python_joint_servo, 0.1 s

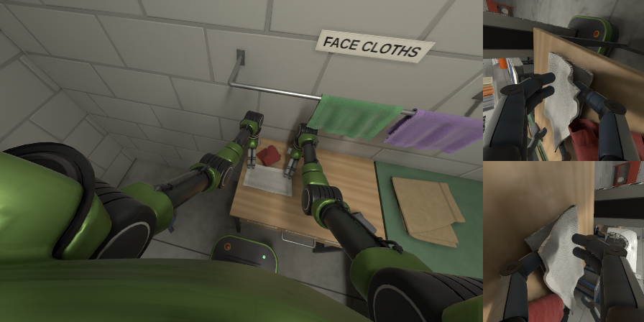R joints -7 33 53 4 -98 -162, 521 -124 843, -78 14 -60, -59 10 80, 27, tips 0 -23 145, 12 21 146, -12 21 146. L joints -12 37 47 5 -96 -158, 529 71 848, -78 -14 -60, 60 10 -80, 26, tips 0 22 146, 12 -21 146, -12 -21 147. Torso joints 648. Base. Head 14 60. Camera 100 16 1637, 48 12 -87, 24 -97 0
right.servo_j([-0.127, 0.581, 0.919, 0.070, -1.711, -2.836])
right.gripper.move(0.027)
right.move_thumb(0.000, -0.023, 0.145)
right.move_index(0.012, 0.021, 0.146)
right.move_middle(-0.012, 0.021, 0.146)
left.servo_j([-0.213, 0.643, 0.828, 0.087, -1.674, -2.753])
left.gripper.move(0.026)
left.move_thumb(0.000, 0.022, 0.146)
left.move_index(0.012, -0.021, 0.146)
left.move_middle(-0.012, -0.021, 0.147)
torso.move(0.648)
base.move(0.000, 0.000, 0.000)
head.move(0.243, 1.046)

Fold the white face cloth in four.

right.servo_j([-0.117, 0.635, 0.836, 0.067, -1.682, -2.847])
right.move_middle(-0.012, 0.022, 0.147)
left.servo_j([-0.201, 0.703, 0.731, 0.084, -1.638, -2.768])
left.move_index(0.012, -0.021, 0.147)
